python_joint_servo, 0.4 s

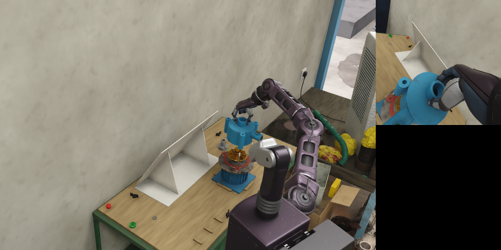R joints 117 57 -110 53 125 -74 -44, 566 -401 325, 0 0 -100, 80 60 0, 31, tips 12 16 104, 19 60 105, 4 59 105, -9 36 47, -18 35 42. Torso joints 742. Base. Camera -449 673 1238, 66 -51 -54, -59 -81 5
arm.servo_j([2.046, 1.003, -1.922, 0.919, 2.176, -1.289, -0.773])
arm.gripper.move(0.031)
arm.move_thumb(0.012, 0.016, 0.104)
arm.move_index(0.019, 0.060, 0.105)
arm.move_middle(0.004, 0.059, 0.105)
arm.move_ring(-0.009, 0.036, 0.047)
arm.move_little(-0.018, 0.035, 0.042)
torso.move(0.742)
base.move(0.000, 0.000, 0.000)

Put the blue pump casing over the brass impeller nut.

arm.servo_j([2.028, 0.978, -1.918, 0.872, 2.197, -1.324, -0.780])
arm.gripper.move(0.017)
arm.move_thumb(0.016, 0.054, 0.089)
arm.move_index(0.017, 0.040, 0.098)
arm.move_middle(0.004, 0.041, 0.097)
arm.move_ring(-0.009, 0.036, 0.046)
